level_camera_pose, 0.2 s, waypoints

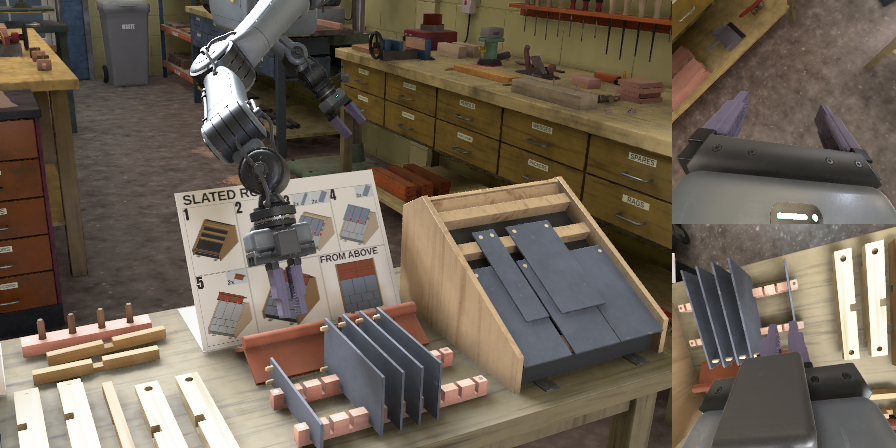R -60 505 1008, 21 89 -39, -91 3 -42, 16. L 63 531 2349, 66 74 -12, -44 25 -86, 94. Base. Camera 671, 0 35 94, 100 -1 0
R485626502521589461409503458016 L516633837566574488456525414094 B500500500

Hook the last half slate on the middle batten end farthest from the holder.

R482645500520588457409500458016
